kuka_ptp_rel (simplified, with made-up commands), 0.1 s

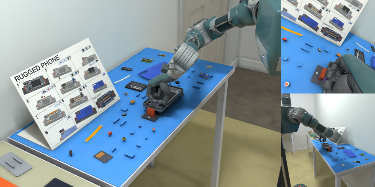R joints 45 41 -71 127 23 -101 110, 437 -71 58, 2 22 -98, 82 -56 -10, 0, tips 18 36 106, 19 55 108, 7 45 63, -10 42 56, -22 42 51. Torso joints 702. Base. Camera 421 1121 799, 6 -86 -50, -100 -5 -3

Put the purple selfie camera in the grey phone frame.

PTP_REL {A1 -0.17, A2 0.14, A3 -0.07, A4 -0.06, A5 -0.17, A6 0.25, A7 0.01}
